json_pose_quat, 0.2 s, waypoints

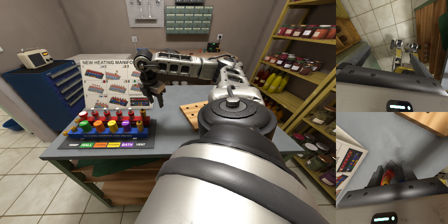R 346 -453 123, -2 -24 -97, -99 14 -1, 51. L 305 264 318, 0 0 -100, 0 -100 0, 110. Base. Head -62 38. Camera 81 -76 427, 37 -69 -62, -88 -47 0
{"right": {"position": [0.346, -0.453, 0.123], "rotation": [0.087, 0.652, -0.748, 0.083], "gripper": 0.051}, "left": {"position": [0.305, 0.264, 0.318], "rotation": [0.000, 1.000, 0.000, 0.000], "gripper": 0.110}, "base": [0.000, 0.000, 0.000], "head": [-1.081, 0.669]}

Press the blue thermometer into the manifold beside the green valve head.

{"right": {"position": [0.299, -0.483, 0.116], "rotation": [0.092, 0.596, -0.795, 0.072]}}
